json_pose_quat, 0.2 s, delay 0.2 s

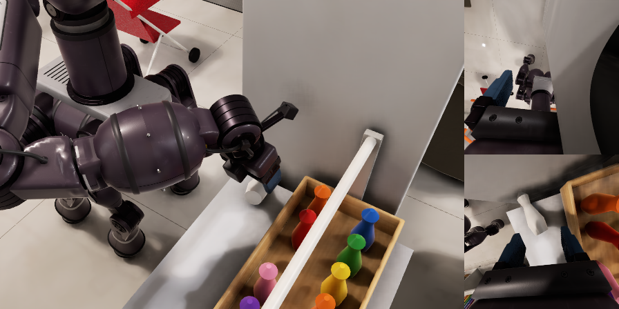R 673 -191 100, 8 31 -95, 99 -14 3, 64. L 523 86 297, 0 0 -100, 0 -100 0, 94. Camera 927 -657 731, -37 56 -74, 84 54 -1
{"right": {"position": [0.673, -0.191, 0.100], "rotation": [0.094, -0.743, -0.650, -0.133], "gripper": 0.064}, "left": {"position": [0.523, 0.086, 0.297], "rotation": [0.000, 1.000, 0.000, 0.000], "gripper": 0.094}}

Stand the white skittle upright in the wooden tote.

{"right": {"position": [0.666, -0.183, 0.083], "rotation": [0.100, -0.668, -0.731, -0.092]}}
